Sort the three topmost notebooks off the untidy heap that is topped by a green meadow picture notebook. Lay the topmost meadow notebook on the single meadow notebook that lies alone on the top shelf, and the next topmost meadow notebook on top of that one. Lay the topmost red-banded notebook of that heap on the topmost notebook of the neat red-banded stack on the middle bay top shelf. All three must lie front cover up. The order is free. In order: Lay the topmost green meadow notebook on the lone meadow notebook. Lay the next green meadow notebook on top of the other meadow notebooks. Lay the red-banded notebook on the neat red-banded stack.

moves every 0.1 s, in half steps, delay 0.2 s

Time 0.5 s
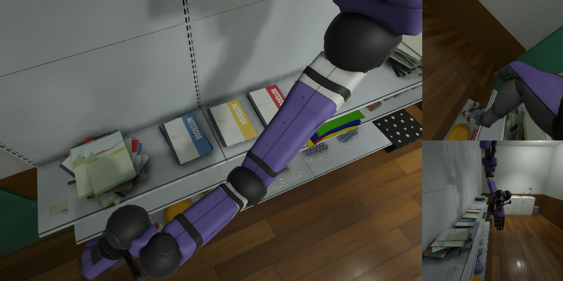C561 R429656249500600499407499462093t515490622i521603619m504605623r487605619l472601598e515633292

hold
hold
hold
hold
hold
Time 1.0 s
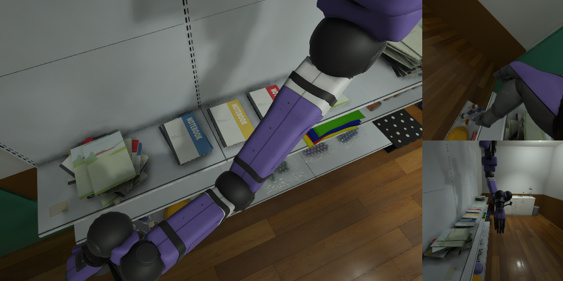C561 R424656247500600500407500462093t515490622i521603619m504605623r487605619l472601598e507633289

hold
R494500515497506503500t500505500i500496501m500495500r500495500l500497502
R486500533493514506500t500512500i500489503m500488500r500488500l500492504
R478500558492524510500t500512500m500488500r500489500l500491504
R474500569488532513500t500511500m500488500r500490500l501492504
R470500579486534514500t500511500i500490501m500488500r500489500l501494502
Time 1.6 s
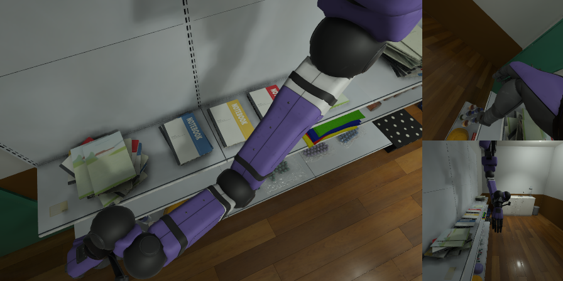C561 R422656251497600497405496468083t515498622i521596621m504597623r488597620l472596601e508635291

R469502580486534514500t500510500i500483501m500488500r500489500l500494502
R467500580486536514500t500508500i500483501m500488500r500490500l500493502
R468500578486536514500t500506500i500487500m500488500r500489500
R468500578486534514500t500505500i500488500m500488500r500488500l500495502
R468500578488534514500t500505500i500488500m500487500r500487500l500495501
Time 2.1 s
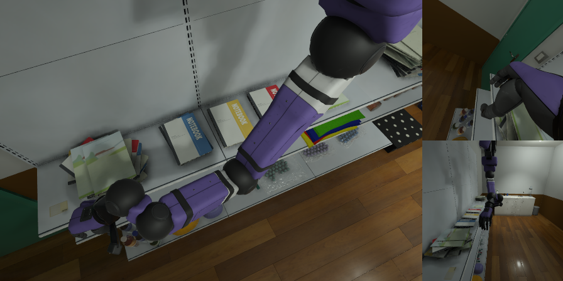C561 R414656270484598488401483499049t515513622i521576623m504578623r488580620l472585605e512643301

R470502579488536514500t500507500i500494500m500494500r500488499l500493502
R469500576488536514500t500508500i500496500m500494500r500493499l500491501
R471502577486534514500t500510500i500498500r500496500l500488501
R469500576486534514500t500506500m500499500r500499500l501490500
R470502579486534514500t501511497i499493499m500496499l501492500
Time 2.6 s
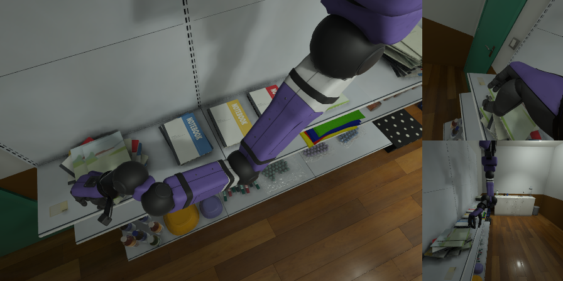C561 R405656290468593484409474531025t515523622i521563623m504564623r488563619l472574608e514647310

R469502576488536514500t500504500i500499500m500499500l500497500
R469502576488536513500t500507498i500497499m500498499l500498500
R467500575488536513500t499501501i500503501m500502500
R466500577486534514500
R469502576486534514500
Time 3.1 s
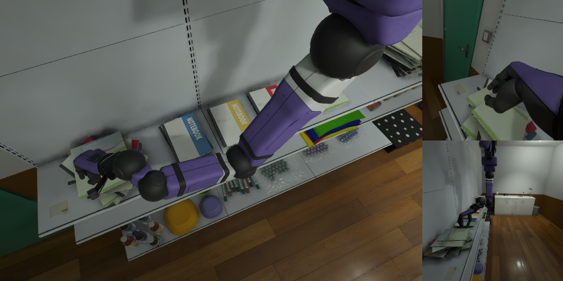C561 R396656309453587485426470560011t515534621i521559622m504560622r488563619l472565608e514648314

R469500576488536514500
R470500574488536514500
R472502568488532513500
R474502563489528511500
R478500547493522508500
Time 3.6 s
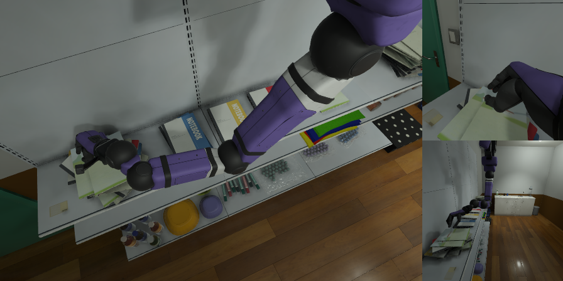C561 R388656329439579491452472583014t515533622i521562623m504562623r488563619l473564608e508646317

R486500533495516507500
R494500515497508503500
hold
hold
hold
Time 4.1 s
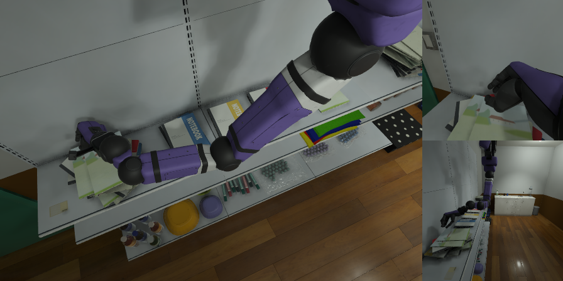C561 R384656338434575496466474590014t515533622i521562623m504563623r488563619l473564608e503643318

R500504500
R500516500e500518500
R500536500e500536500
R500550500e500548500
R500552500e502548501
R500550500e502546501
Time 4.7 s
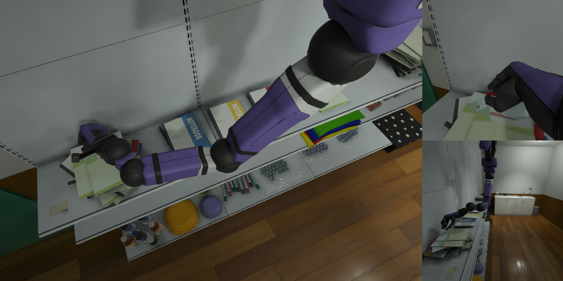C561 R384661338434575496466474590014t515533622i521562623m504563623r488563619l473564608e503646318

R500540500e498544499
R500522500e496530498
hold
hold
R500500500
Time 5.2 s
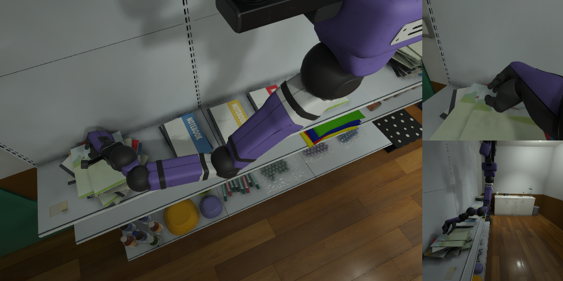C561 R384670338434575496466474590014t515533622i521562623m504563623r488563619l473564608e503657318

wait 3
R503504503
R504508506
R506510507500502500500
R506510507
R506510502
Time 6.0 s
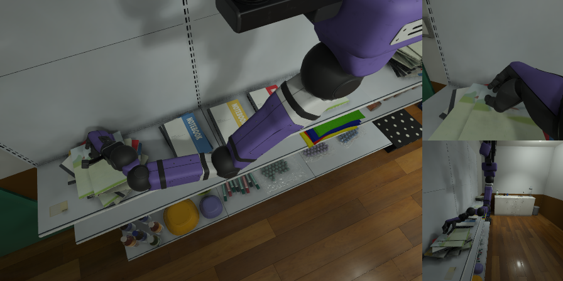C561 R384671338434575496466474590014t515533622i521562623m504563623r488563619l473564608e504657319

R503512503
R500512500
R500514500
R500512500
R500512500
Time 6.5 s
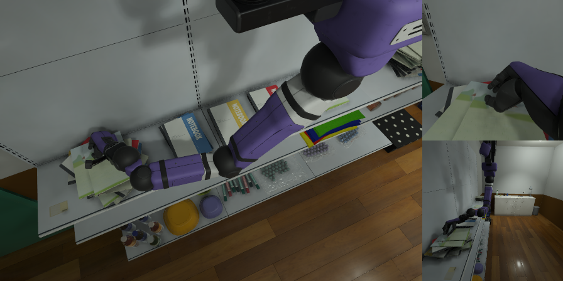C561 R385673339434575497466474591014t515533622i521562623m504563623r488563619l473564608e505658319

R500500500
hold
hold
hold
hold
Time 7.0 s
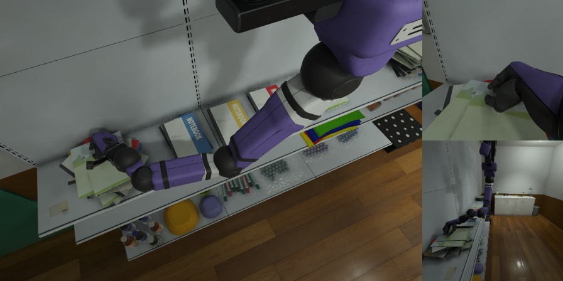C561 R385674339434575497466474591014t515533622i521562623m504563623r488563619l473564608e505658319

hold
R499500502
R493496512
R485492526r500500501
R476492544
R471496555
R476500548r500500499
R485502531
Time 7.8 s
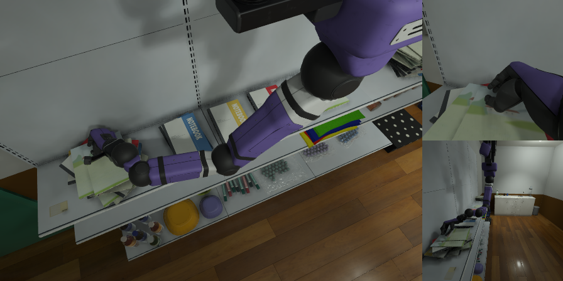C561 R382673344434575497467474591014t515533622i521562623m504563623r488563620l473564608e503657321

R495510511
R498514504
R500514500
R501506498502500501500
R506502490
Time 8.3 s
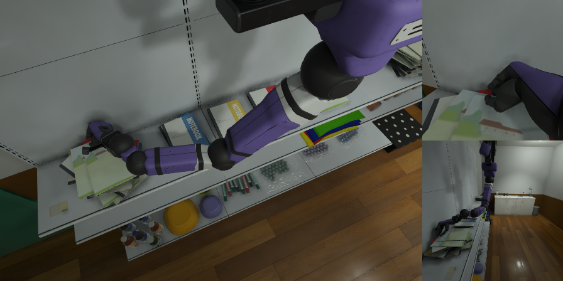C561 R379675351434575497466474591014t515533622i521562623m504563623r488563619l473564608e501656325

R512500477
R520500463t500499500
R523500453
R526502452
R525502454
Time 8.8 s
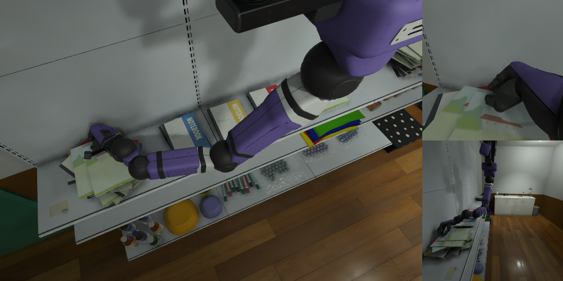C561 R381675347434575497466474590014t515534622i521562623m504563623r488563619l473564608e503658323

R521500459
R516498466t500495500i500504500m500504500r500504500l500504500
R508486481t500489500i500510500m500510500r500510500l500510500
R504474491t500491500i500509500
R506470490509498504500m500505500
